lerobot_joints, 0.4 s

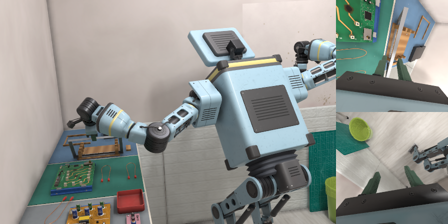R joints 93 135 -36 133 -53 97 142, 197 -471 1027, -1 0 -100, -74 68 0, 67. L joints 150 128 -83 85 -74 94 -144, 211 726 933, 63 -17 -75, 73 -19 66, 29. Torso joints 313. Base. Camera -1377 1008 1411, 90 -37 -24, -39 -92 -6
{"right_j1.pos": 93.4, "right_j2.pos": 135.5, "right_j3.pos": -36.1, "right_j4.pos": 132.7, "right_j5.pos": -53.0, "right_j6.pos": 97.5, "right_j7.pos": 142.3, "right_grip.pos": 61, "left_j1.pos": 149.8, "left_j2.pos": 128.3, "left_j3.pos": -83.3, "left_j4.pos": 85.1, "left_j5.pos": -74.0, "left_j6.pos": 93.6, "left_j7.pos": -144.3, "left_grip.pos": 26, "t1.pos": 312.9, "forward.pos": 0.0, "left.pos": 0.0, "turn_left.pos": 0.0}

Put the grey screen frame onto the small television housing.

{"right_j1.pos": 93.4, "right_j2.pos": 135.5, "right_j3.pos": -36.1, "right_j4.pos": 132.7, "right_j5.pos": -53.0, "right_j6.pos": 97.5, "right_j7.pos": 142.3, "right_grip.pos": 61, "left_j1.pos": 150.1, "left_j2.pos": 128.3, "left_j3.pos": -86.1, "left_j4.pos": 86.9, "left_j5.pos": -74.7, "left_j6.pos": 90.8, "left_j7.pos": -143.5, "left_grip.pos": 20, "t1.pos": 312.8, "forward.pos": 0.1, "left.pos": 0.2, "turn_left.pos": 0.0}
